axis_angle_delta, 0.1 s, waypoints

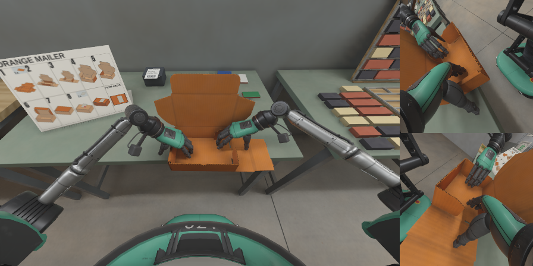R 404 -138 862, -9 11 -99, 2 99 11, 96, tips 15 -12 123, 21 106 124, 4 107 125, -12 107 121, -28 105 102. L 371 100 864, 1 11 -99, 1 99 11, 96, tips 15 12 123, 21 -105 125, 4 -106 125, -13 -107 121, -28 -104 102. Base. Head 0 48. Camera 110 1 1339, 61 0 -79, 0 -100 0

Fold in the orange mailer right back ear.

right position: 0.3 0.0 0.0; rotation: 0.65 -0.41 -0.64 0.1; gripper: 9.6; thumb: 0.0 0.0 0.0; index: 0.0 0.0 0.0; middle: 0.0 0.0 0.0; ring: 0.0 0.1 0.0; little: -0.1 0.0 0.0
left position: 0.0 0.1 -0.7; rotation: 0.96 0.25 0.11 1.5; thumb: 0.0 0.0 0.0; index: 0.0 -0.2 0.0; middle: -0.2 -0.7 -0.1; ring: 0.0 0.0 0.0; little: 0.0 0.0 0.1
base: 0.0 -0.1 0.0
head: -0.7 -0.4
